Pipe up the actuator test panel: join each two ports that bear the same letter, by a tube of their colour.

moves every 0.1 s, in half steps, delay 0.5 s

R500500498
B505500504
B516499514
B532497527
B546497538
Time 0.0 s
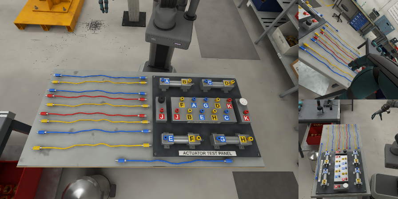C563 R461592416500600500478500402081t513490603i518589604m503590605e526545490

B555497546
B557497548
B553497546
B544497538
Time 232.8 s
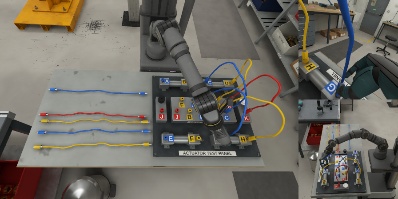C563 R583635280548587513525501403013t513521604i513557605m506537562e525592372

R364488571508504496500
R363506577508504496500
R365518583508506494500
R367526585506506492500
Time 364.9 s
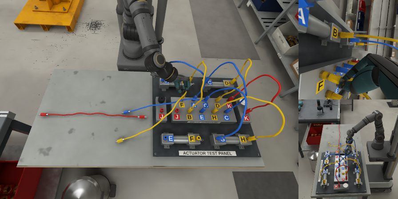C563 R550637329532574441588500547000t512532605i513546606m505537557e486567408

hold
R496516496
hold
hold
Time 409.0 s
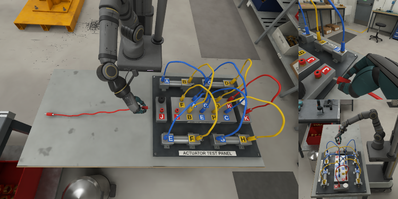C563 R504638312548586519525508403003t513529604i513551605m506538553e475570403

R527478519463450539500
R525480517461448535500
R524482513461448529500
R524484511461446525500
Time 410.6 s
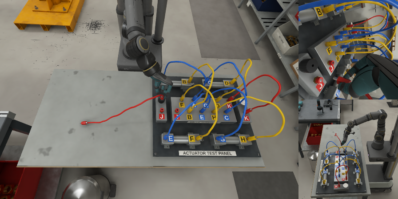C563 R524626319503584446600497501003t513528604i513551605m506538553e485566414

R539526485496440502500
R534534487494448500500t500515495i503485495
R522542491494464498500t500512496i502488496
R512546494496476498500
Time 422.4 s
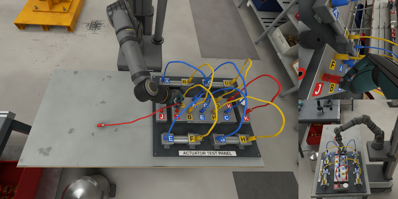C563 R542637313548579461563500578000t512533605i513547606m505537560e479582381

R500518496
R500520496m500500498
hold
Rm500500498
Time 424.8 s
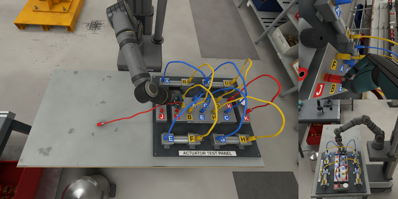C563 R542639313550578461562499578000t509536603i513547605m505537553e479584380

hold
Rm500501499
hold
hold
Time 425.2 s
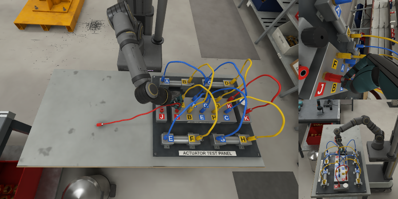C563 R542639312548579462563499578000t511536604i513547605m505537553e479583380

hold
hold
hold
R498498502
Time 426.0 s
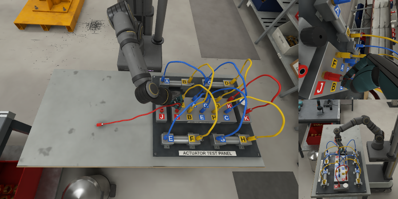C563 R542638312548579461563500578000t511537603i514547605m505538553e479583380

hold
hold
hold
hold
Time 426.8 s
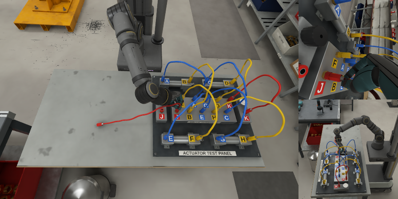C563 R542638312548579461563500578000t511537603i514547605m505538552e479583380

Rt501485501i499511500m500499505
Rt500490501m500500504
Rt500497500i500503500m500500504
Rm499500505
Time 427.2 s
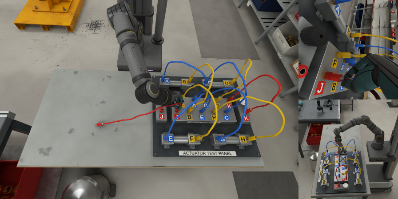C563 R543638312548579461563500578000t511536603i514547605m505538554e479583380

R492486506i500499500m499500505
R477460517500502500500
R457430530500508502500
R437410540502520504500m500500499
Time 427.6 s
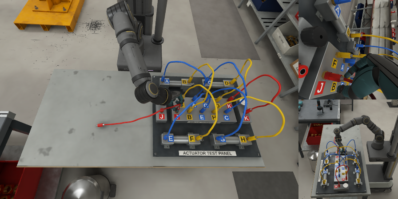C563 R542638312548579461563500578013t513522604i513557605m506537560e479583380

R427406541504532506500
R421416533506546510500m500500498
R423434519509558514500
R426456505511566514500
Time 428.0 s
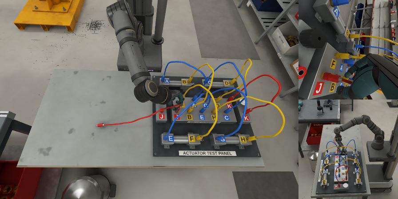C563 R540634314548579461563500577012t513522604i513557605m505537565e478579385

R432472494511570514500
R436484488510572512500
R439492482510574512500
R441500480510574510500
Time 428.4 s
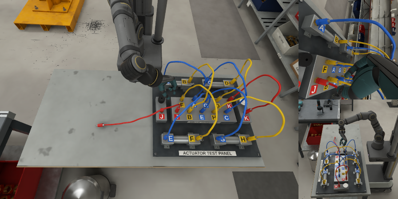C563 R527619320535581454578502562012t513522604i513557605m505537563e479569402

R441504476508574510500
R439508474504572508500
R439510474502572508500
R437514472500572508500
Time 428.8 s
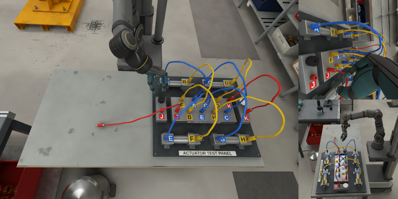C563 R514614319507586450597506524012t513522604i513557605m505537563e483566412

R435520470498572508500
R433526468494572508500
R429534469492570506500
R427544467490568506500
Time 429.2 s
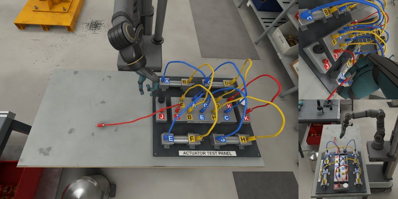C563 R503615315481588457597511480012t513522604i513557605m505537563e485566416

R423554465488568506500
R423566463486564505500
R421576463484562503500
R421584465482558503500
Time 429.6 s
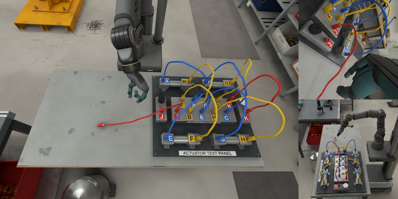C563 R491619311460586469579515440012t513522604i513557605m505537563e485566416

R425588467482554503500
R433582470484548503500
R441574478488540502500
R449564486492530502500
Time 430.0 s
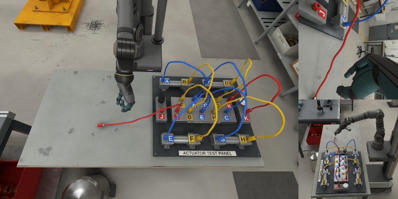C563 R477629305448583482548511413012t513522604i513557605m505537563e482567410

R462548491496518502500
hold
R490510498
R498502500
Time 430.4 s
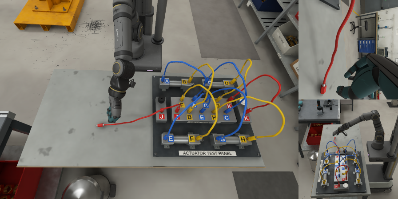C563 R464643300443582492518503402012t513522604i513557605m505537563e481571399

hold
hold
R498506498508500500500
R496512494516498501500
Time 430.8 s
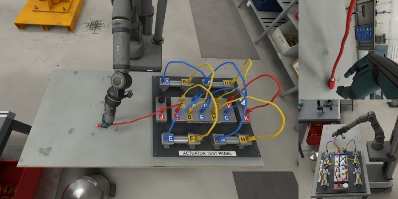C563 R458651298441581496507500400012t513522604i513557605m505537563e481573394

R490522490530496503500
R487530486540494503500
R486536489540494503500
R484536493534494501500
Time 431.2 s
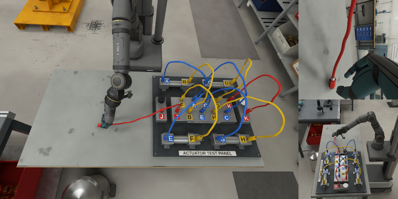C563 R458651298441581497507501400012t513522604i513557605m505537563e481573394

R484528499
R486518501t500501501
R492508500502500500500t500504501i500497501
Rt500504500
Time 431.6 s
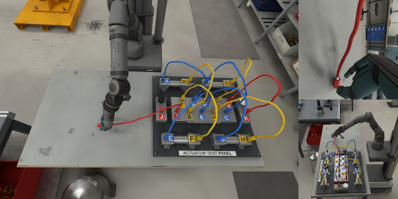C563 R456656297440579512510522403012t513522604i513557605m505537563e478578387

Rt500506500i500497501
Rt500506500i500495500
Ri501494500
Rt500501499i500497499
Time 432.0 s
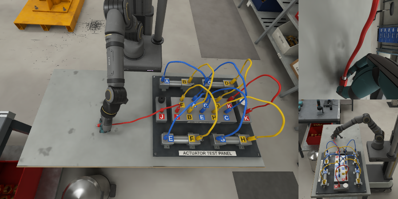C563 R454659297439577517511530405011t513523605i513556605m505537563e476581384

Rt501511496i502488496m500500498
Rt502522491i504479491m501500497
Rt503525489i505478489
Rt502517494i503485494m500500497
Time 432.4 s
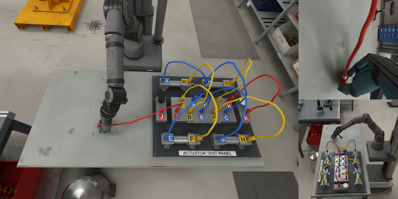C563 R454660297439577518511530405004t513528605i513552606m505537563e476581383

R500492500t501513496i502489496m500500497
R500480500
R498454500m500500497
R498432500
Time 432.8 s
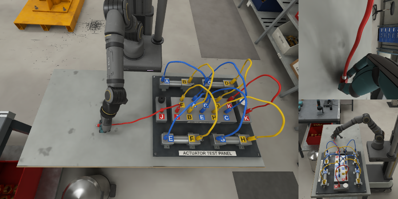C563 R454660297439577518511531405001t513529604i513550605m506537561e476581383

R498426500
R500436500m500500498
R500460500
hold
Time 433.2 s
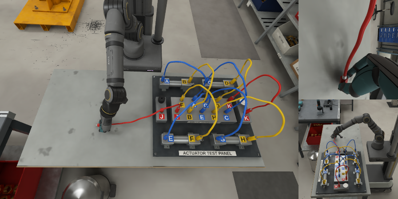C563 R454657297439577518511531405002t513529604i513550605m505537557e476580384

R498494500m500501498
hold
hold
R508480506498504494500
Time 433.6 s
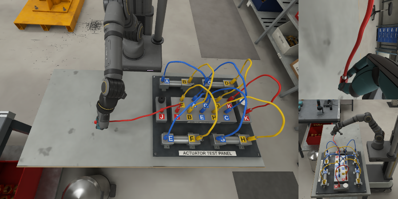C563 R454646297439577518511530405002t513529604i513550605m505537555e476577388

R522460511493508486500
R547444524489514474500
R569440536485518465500
R588442543480520459500
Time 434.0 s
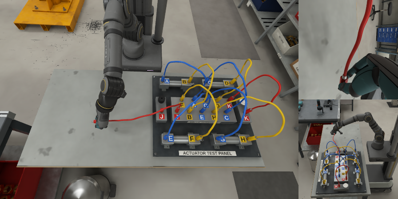C563 R454645297439577518511531405003t513529604i513550605m505538553e476577388

R602448546476520453500t502516494i502485494
R608456546476516451500t503518493i503483493
R612462544476512449500t503521491i504480491
R614470540478508449500t503523490i504478490
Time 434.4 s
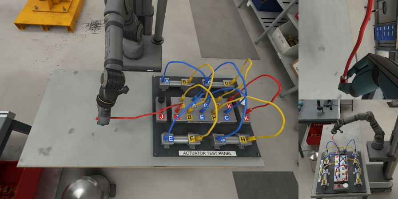C563 R461637300451585517508524403003t513529604i513550605m505538553e477573394

R613476536480506447500t503525488i505475488
R615486528484502445500t503526488i505474487
R615494522488498442500
R615506512494496442500
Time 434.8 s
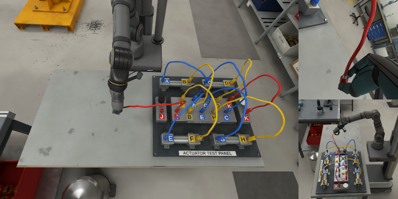C563 R481629308479598507503508400002t513529604i513550605m505538553e482567408

R608516502500494444500
R594530495504494448500
R576542489506494456500
R548552492505496468500
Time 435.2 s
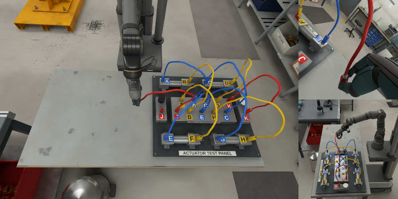C563 R502626314512599496501496400002t513530604i513550605m505538553e486565418

R524554495503498480500t503523489i504477489
R506538498t502516494i503484494m500500499
Rt501511496i502488496
hold
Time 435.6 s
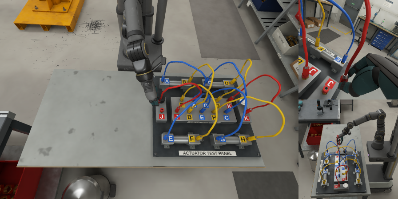C563 R521631314542591498503497400002t513530604i514550605m505538553e485566414

R500500500i500487495
hold
hold
hold
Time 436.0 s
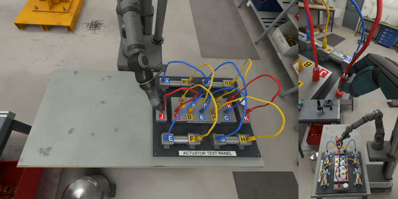C563 R524638313550587500504498400002t514530604i515551606m506538552e483567409

hold
hold
hold
R498504496
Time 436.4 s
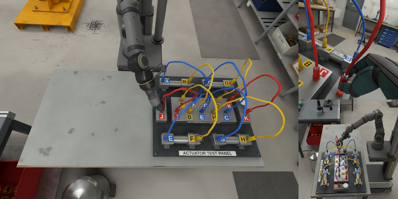C563 R524638313550587500504498400002t513529604i513550605m506538552e483567409

R496510496
R496512496
R498510498
R500508500
R500506500
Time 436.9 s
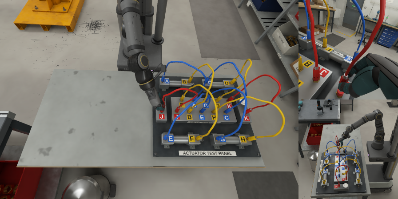C563 R524638313550587500504498400002t513529604i513550605m506538552e483567409

R498508500
R498510500
hold
Rt500514495i502487495
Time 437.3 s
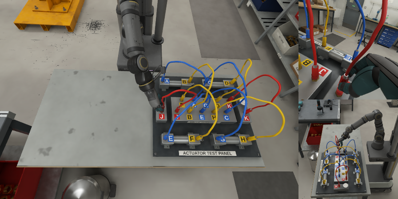C563 R524640313550587500504498400002t513529604i513550605m506538552e483567408

Rt501516494i503484494m500500501
Rt501519493i504481492
Rt501521491i504479490
R500504500t502525489i505475488
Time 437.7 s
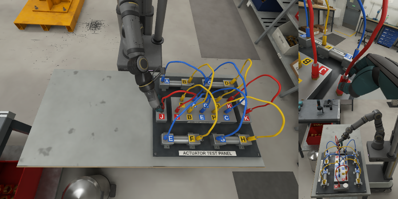C563 R524641313550587500504498400002t514529604i513550605m506538552e483567407

R500508500t502526488i505474487
R502512500
R502516500
R502518502
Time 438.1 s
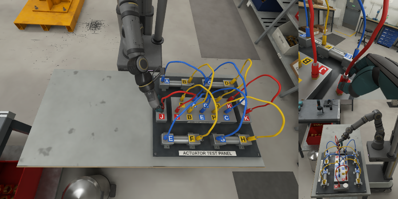C563 R524641313550587500504498400002t514529604i513550605m506538553e483567407

R500518502
hold
hold
hold
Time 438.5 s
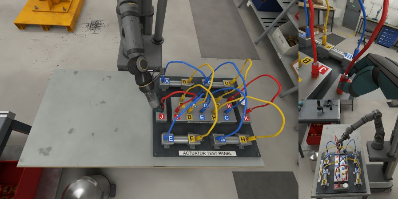C563 R524642313550587500504497400001t515530604i514550605m506538553e482568407

R502514500
Rt499519492i503480491
R502508500t500507498i501493498
R502500500t500499500i500501500
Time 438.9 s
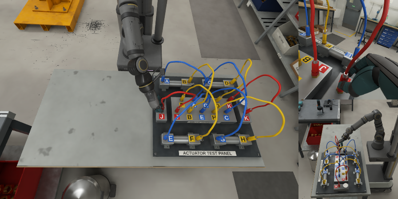C563 R523643313550587499504497400001t515530604i514550605m506538553e482568407

R500492498
R496486498502498500500t500498500i500501500
R490478496504498500500t500498500i500501500
R486474497t500497500i500503500
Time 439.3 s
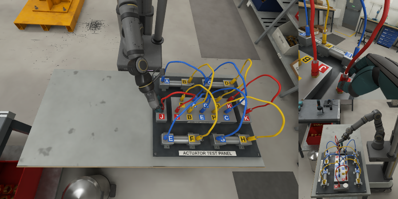C563 R523643313550587499504497400002t516530604i514551605m506538553e482568407

R492476498504500500500
R500482500t500498500i500501500
Rt499498500i499500500m500499504
Rt498499500i499500500m500498506
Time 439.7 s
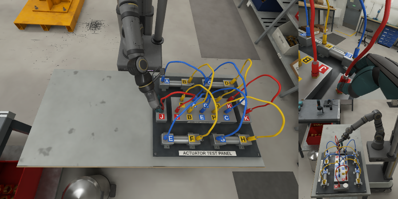C563 R523641313550587501505499400006t515527604i514553606m506538553e482568407

Rt498499500m500499506
Rm500500504
Rm500501503
R500498498m500500502
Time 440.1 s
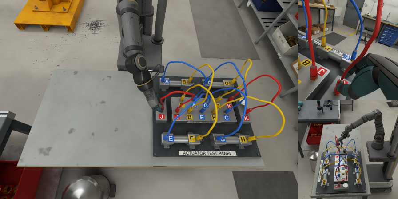C563 R523638313550587503505500400009t515524604i514555606m506537554e483567408

R502496498m500500502
R504494498
hold
hold
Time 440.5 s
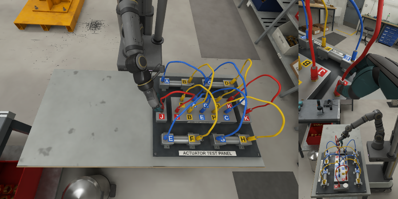C563 R523638313550587503505500400009t513524604i513555606m506537560e483567408

hold
Rt500502500i500497500
Rt499504500i500494500
hold
